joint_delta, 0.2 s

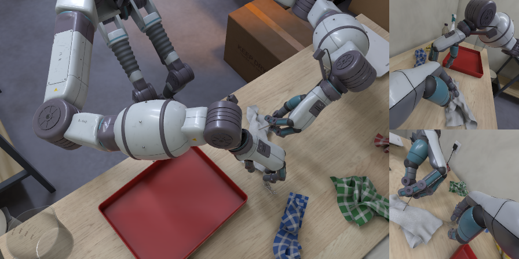R joints 114 39 -64 91 73 -72 10, 871 -105 925, 0 0 -100, 79 62 0, 24, tips 21 36 154, 29 80 155, 6 80 155. L joints 110 33 -59 81 111 -81 6, 771 21 946, -58 -30 -76, -57 81 12, 0, tips 17 -64 148, 29 -60 152, 3 -64 154. Torso joints 279. Base. Camera 1069 -467 1790, -41 29 -87, 58 82 0

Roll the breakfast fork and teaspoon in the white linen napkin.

R500500500500500500500501t500500500m500501500 Lt507490496i500510496m503508496 B500500500
